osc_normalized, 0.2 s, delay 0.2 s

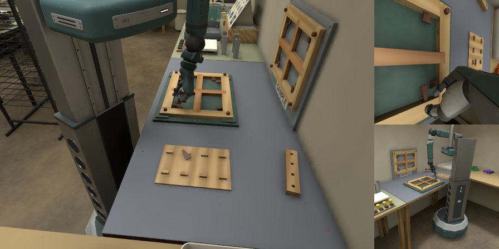R 60 272 858, -61 -16 -78, 73 -48 -48, 12, tips 15 27 124, 15 66 125, 6 44 74. Base. Camera 572 -390 1366, -45 65 -62, 82 57 1

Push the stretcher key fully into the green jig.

[0.008, 0.009, 0.015, 0.172, 0.062, 0.310, 0.74, 0.000, 0.000, 0.000, 0.000, 0.000, 0.000, 0.000, 0.000, 0.000, 0.000, 0.000, 0.000]
